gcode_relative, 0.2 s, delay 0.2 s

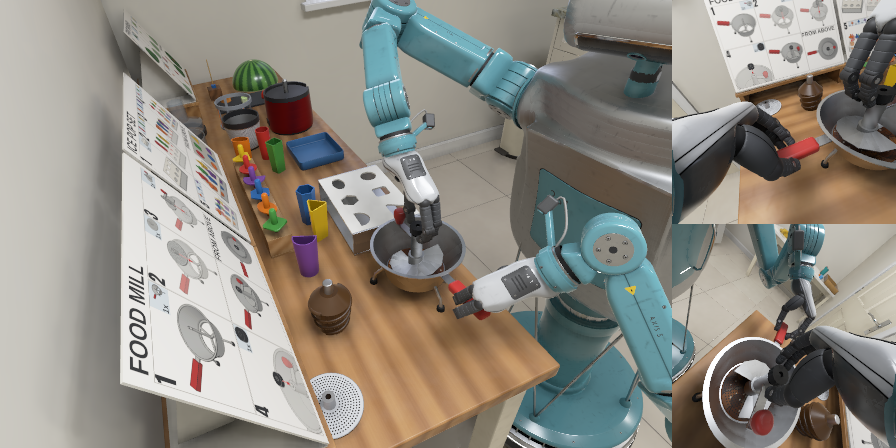R 440 -120 926, 0 -1 -100, 14 99 -1, 37, tips 15 21 124, 24 73 126, 6 73 125. L 443 31 875, -1 -50 -87, -100 1 1, 18, tips 15 -27 124, 23 -60 126, 6 -60 125. Base. Camera 799 338 1404, -31 -71 -63, -89 45 -8

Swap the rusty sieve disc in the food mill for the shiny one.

T1 G91 G1 X0.2 Y-0.1 Z-0.2 A-0.4 B-0.1 C-10.1 S37.5
T2 G91 G1 X0.0 Y0.0 Z0.0 A0.0 B0.0 C0.0 S3.9
